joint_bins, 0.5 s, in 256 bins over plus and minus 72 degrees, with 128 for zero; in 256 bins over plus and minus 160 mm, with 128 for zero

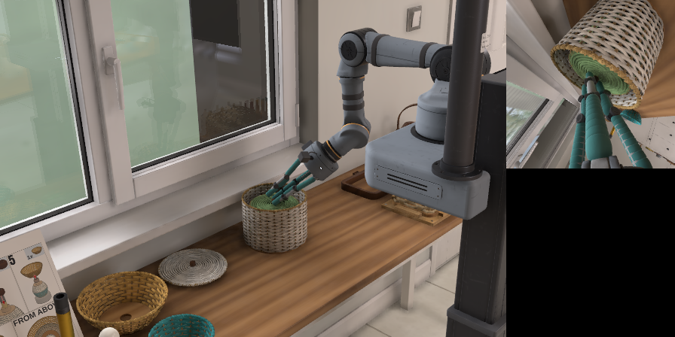R joints 66 -64 82 104 -26 -64 102, 583 9 136, 54 54 -65, -46 -46 -76, 19. Torso joints 931. Base. Camera -595 1161 929, 68 -62 -39, -69 -73 -4

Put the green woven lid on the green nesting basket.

128 128 129 128 128 127 128 69 128 128 128 128
